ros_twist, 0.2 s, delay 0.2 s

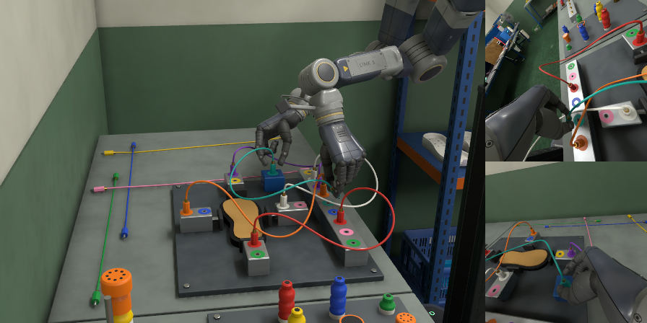R 475 72 82, 2 68 -74, 100 -7 -4, 11, tips 15 29 124, 15 66 125, 7 44 74, -9 40 66, -21 39 59. L 361 243 85, 3 -9 -100, 43 -90 10, 2, tips 13 -35 125, 16 -58 126, 6 -45 63, -10 -43 56, -22 -41 51. Base. Camera 590 1328 593, -3 -93 -38, -100 4 0

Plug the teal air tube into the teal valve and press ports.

right_twist: {linear: {x: 0.025, y: -0.039, z: -0.004}, angular: {x: 0.00, y: 0.01, z: -0.03}}
right_gripper: {position: 0.011}
right_thumb: {thumb_x: 0.000, thumb_y: 0.000, thumb_z: 0.000}
right_index: {index_x: 0.000, index_y: 0.000, index_z: 0.000}
right_middle: {middle_x: 0.000, middle_y: 0.000, middle_z: 0.000}
right_ring: {ring_x: 0.000, ring_y: 0.000, ring_z: 0.000}
right_little: {little_x: 0.000, little_y: 0.000, little_z: 0.000}
left_twist: {linear: {x: 0.034, y: -0.031, z: -0.002}, angular: {x: 0.00, y: 0.00, z: -0.03}}
left_gripper: {position: 0.000}
left_thumb: {thumb_x: 0.000, thumb_y: 0.000, thumb_z: 0.000}
left_index: {index_x: 0.000, index_y: 0.000, index_z: 0.000}
left_middle: {middle_x: 0.000, middle_y: 0.000, middle_z: 0.000}
left_ring: {ring_x: 0.000, ring_y: 0.000, ring_z: 0.000}
left_little: {little_x: 0.000, little_y: 0.000, little_z: 0.000}
cmd_vel: {linear: {x: -0.019, y: 0.014}, angular: {z: 0.05}}
